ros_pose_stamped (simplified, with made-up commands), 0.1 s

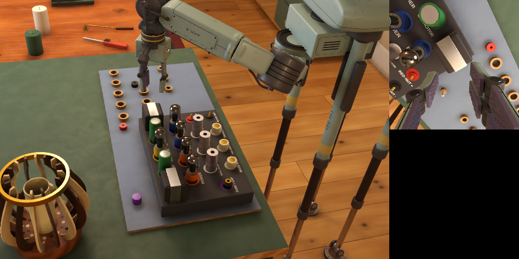R 688 64 198, -1 0 -100, 85 -52 -1, 41. Base. Camera 882 1125 952, -22 -73 -65, -97 24 6
pose: {position: {x: 0.6878, y: 0.0637, z: 0.1977}, orientation: {x: -0.873, y: -0.487, z: 0.004, w: 0.002}}
gripper: {position: 0.0408}
base: {forward: 0.0000, left: 0.0000, turn_left: 0.000}

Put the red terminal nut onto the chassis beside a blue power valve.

pose: {position: {x: 0.7343, y: 0.0429, z: 0.1887}, orientation: {x: -0.844, y: -0.536, z: 0.001, w: -0.001}}
base: {forward: -0.0002, left: -0.0001, turn_left: 0.000}
